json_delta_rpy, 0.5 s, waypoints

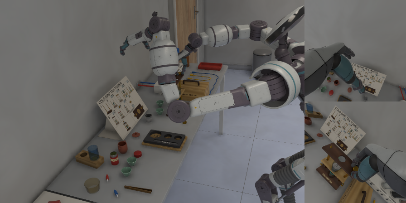R 851 52 275, -1 0 -100, 75 66 -1, 16, tips 21 40 152, 34 73 154, 9 80 153. L 755 506 603, 54 -33 -77, -53 -85 0, 119, tips 21 14 152, 30 -130 154, 6 -130 154. Base. Camera -613 1602 1189, 67 -58 -47, -68 -72 -8

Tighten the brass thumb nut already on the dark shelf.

{"right": {"position": {"x": 2.5, "y": 1.0, "z": 1.2}, "rotation": {"roll": -0.5, "pitch": -0.1, "yaw": -26.4}, "grip": 0.01, "thumb": {"thumb_x": 2.7, "thumb_y": 24.3, "thumb_z": -8.7}, "index": {"index_x": -3.1, "index_y": -12.9, "index_z": -4.1}, "middle": {"middle_x": -0.1, "middle_y": -8.4, "middle_z": -2.9}}, "left": {"position": {"x": 0.4, "y": 0.2, "z": -0.3}, "thumb": {"thumb_x": -0.1, "thumb_y": 0.0, "thumb_z": 0.0}, "index": {"index_x": 0.0, "index_y": 0.1, "index_z": 0.0}, "middle": {"middle_x": 0.0, "middle_y": 0.1, "middle_z": 0.0}}, "base": {"forward": 0.1, "left": 0.0, "turn_left": 0.0}}
